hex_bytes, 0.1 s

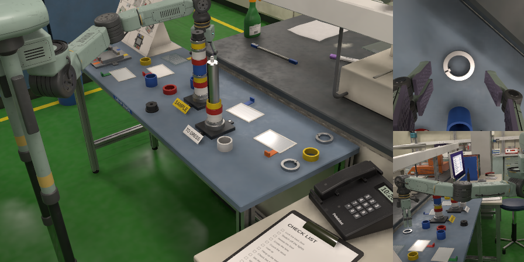R -9 776 1774, 2 100 6, 94 0 -34, 72. Base. Camera 843, -3 53 84, 100 6 0

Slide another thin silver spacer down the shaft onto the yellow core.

7FD804833800800800673800800800
